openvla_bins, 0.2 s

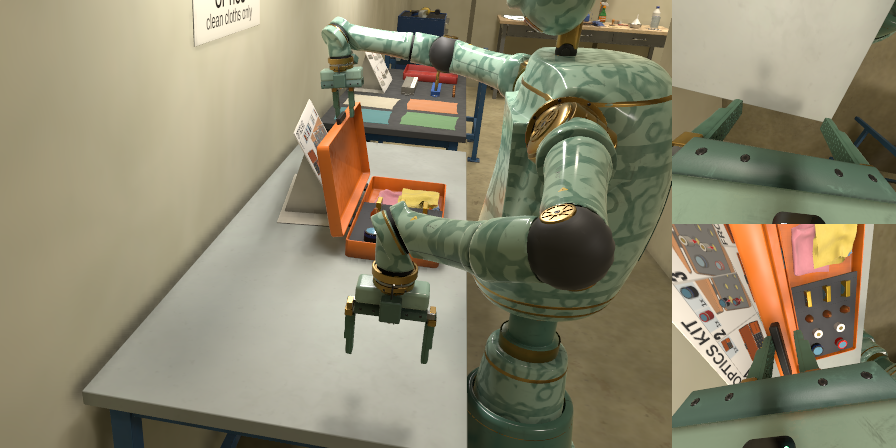R 25 -307 1749, 8 92 38, 98 -1 -20, 28. L 82 201 1016, -5 91 41, 99 11 -12, 110. Base. Camera 726, 5 -91 -40

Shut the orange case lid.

139 127 125 129 123 139 64 128 128 128 128 128 128 254 128 128 128
